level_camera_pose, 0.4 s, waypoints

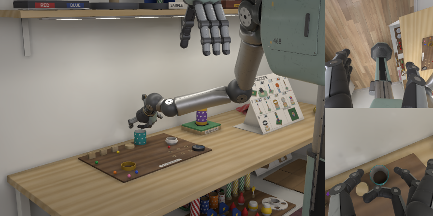R -100 534 1746, -29 64 71, 93 0 38, 72, tips 0 -46 145, 23 104 128, 0 44 146, -23 -22 98. L 81 82 875, 0 100 0, -39 0 92, 126, tips 0 76 145, 23 -74 147, 0 -74 147, -23 -74 147. Base. Camera 634, 0 25 97, 100 0 0
R475633687471564571593500538072t500500500i500500500m500500500r500500500 L520520469500600500461500592126t500500500i500500500m500500500r500500500 B500500500

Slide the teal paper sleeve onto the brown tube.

R475643687471564571593500538072
